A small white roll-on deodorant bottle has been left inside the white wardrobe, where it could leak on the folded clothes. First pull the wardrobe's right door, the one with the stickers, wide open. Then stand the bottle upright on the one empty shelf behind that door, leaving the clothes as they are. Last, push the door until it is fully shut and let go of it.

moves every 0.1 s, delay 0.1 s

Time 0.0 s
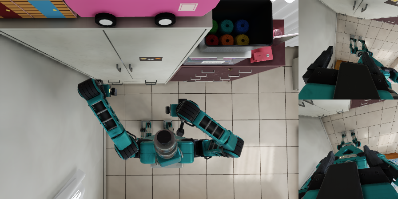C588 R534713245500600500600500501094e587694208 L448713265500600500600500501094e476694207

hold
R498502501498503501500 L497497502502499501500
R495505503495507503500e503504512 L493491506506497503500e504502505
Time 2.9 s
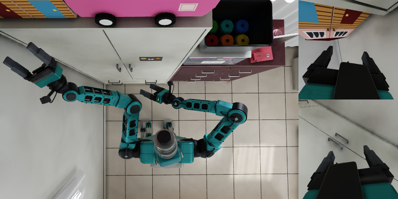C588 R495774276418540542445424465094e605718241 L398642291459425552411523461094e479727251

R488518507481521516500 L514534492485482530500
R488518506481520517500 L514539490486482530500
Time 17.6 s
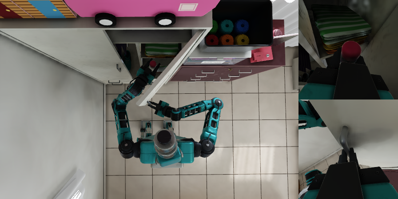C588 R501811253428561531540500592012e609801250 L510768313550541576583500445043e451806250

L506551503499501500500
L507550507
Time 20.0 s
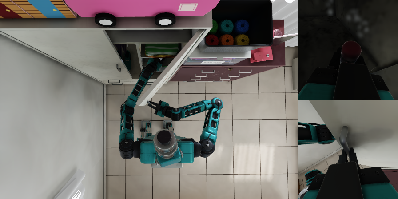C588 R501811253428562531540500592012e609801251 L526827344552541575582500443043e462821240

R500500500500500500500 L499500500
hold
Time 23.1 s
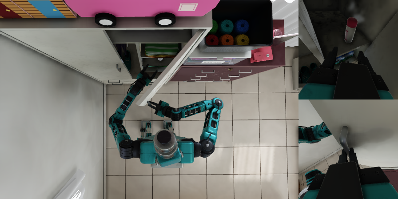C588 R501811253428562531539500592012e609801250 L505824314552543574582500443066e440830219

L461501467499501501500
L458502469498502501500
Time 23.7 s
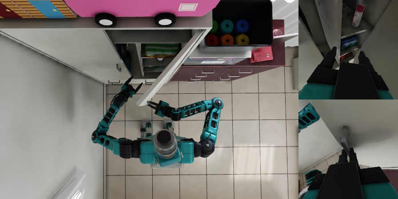C588 R501811253428561531539500592012e609801250 L477825294553546571580500440076e414819195

R499500501 L453502477499503502500e468452465
R493500505500502500500 L455501479499503502500e479460467
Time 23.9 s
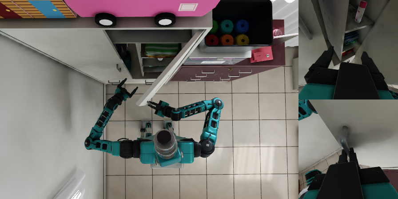C588 R501811253427561531540500592012e609801250 L467825288554548569579500439093e406810187

R486500511500504500500 L458500482499503501500e492478470
R477500520500507500500 L467500488499502500500
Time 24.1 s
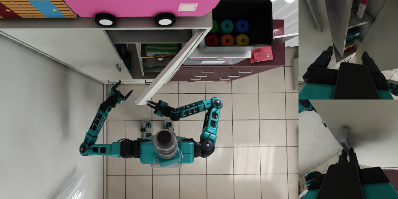C588 R499811255428561533542500591012e608802251 L458825283555549567577500437094e401800179

R471500529500510500500 L477501492499502500500
R468500537500513500500 L487501496
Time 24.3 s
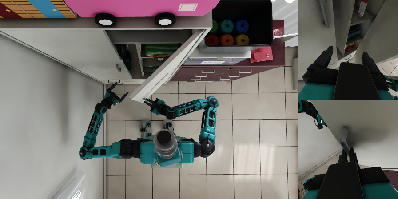C588 R494811260431561538548500588012e602802253 L452825281556550566576500435094e401799174

R468500542500516500500
R472500545500517500500
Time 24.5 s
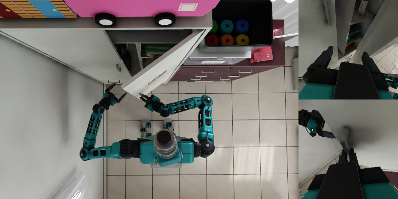C588 R486811268435562545557500582012e592802255 L450825280557550565576500435094e402800172

R475500547500518500500 L500500501
R480500547500519500500e464490503
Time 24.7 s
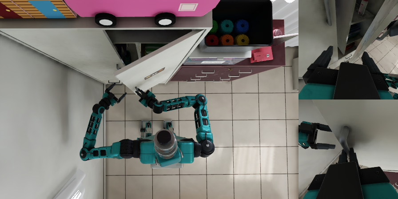C588 R480811278442562553567500574012e583802256 L450825280557550566576500435094e402800172

R484500546500519500500
R488500545501519500500
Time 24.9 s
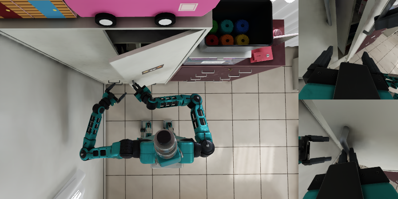C588 R475811288450562560577500564012e575800257 L449825280556550566576500435094e402800172

R492500543501519500500
R495500538500517500500
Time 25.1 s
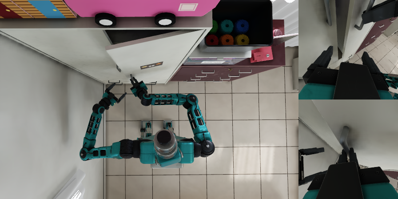C588 R472811297458562567585500553012e567798256 L449825280556550566576500435094e402800172

R498500531500515500500
R500500523500511500500
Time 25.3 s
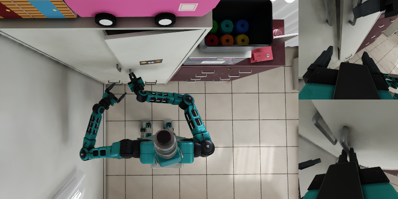C588 R470811305467562571591500542012e561796255 L449825280556550566576500435094e402800172

R502500517500508500500
R503500512500506500500
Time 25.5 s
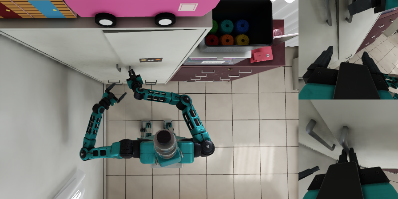C588 R470811309472562573593500536012e556794255 L449825280556550566576500435094e402800172

R503500508500505500500
R503500504
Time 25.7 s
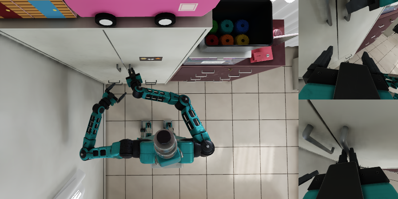C588 R469811311474562574595500533012e554793254 L449825280557550566576500435094e402800172

hold
hold
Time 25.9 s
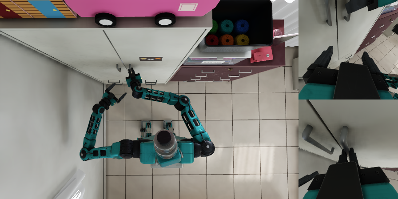C588 R469811311475562575595500531012e553793254 L450825280557550566576500435094e402800172

hold
R500500500500500500500
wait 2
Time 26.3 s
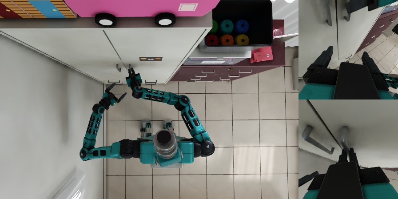C588 R469811311475562575595500531012e553793254 L450825280557550566576500435094e402800172

hold
R500500500500500500522
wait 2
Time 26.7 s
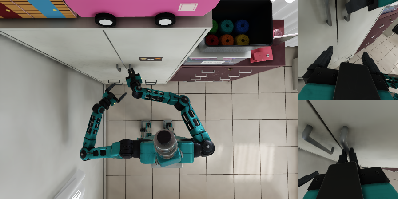C588 R469811311475562575595500531012e553793254 L450825280557550566576500435094e402800172

hold
hold
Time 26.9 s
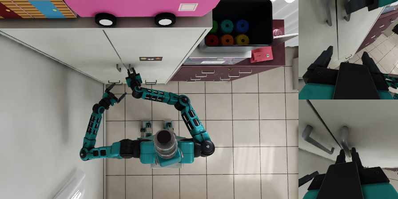C588 R469811311475562575595500531028e553793254 L450825280557550566576500435094e402800172

hold
hold
R503500496500501500500
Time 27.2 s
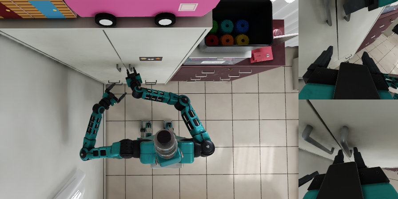C588 R469811311475562575595500531034e553793254 L450825280557550566576500435094e402800172

R507500490
R512499479
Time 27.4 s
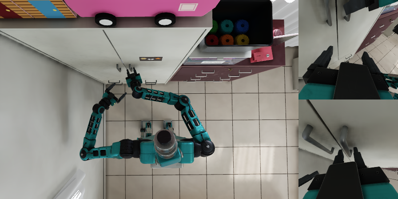C588 R470811310476562575595500531034e554793254 L450825280557550566576500435094e402800172

R515498468500500500540
R519496462500500500540
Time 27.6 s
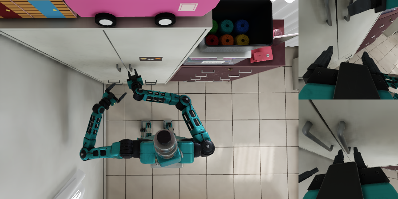C588 R472810306476562575595500531034e556795254 L450825280557550566576500435094e402800172

R523494461500501500540e518508502
R524492463500501499540
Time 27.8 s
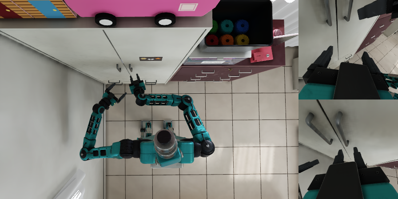C588 R476809298475561575595500531035e560798254 L450825280557550566576500435094e402800172

R523492466500500499540
R518494474500500500540
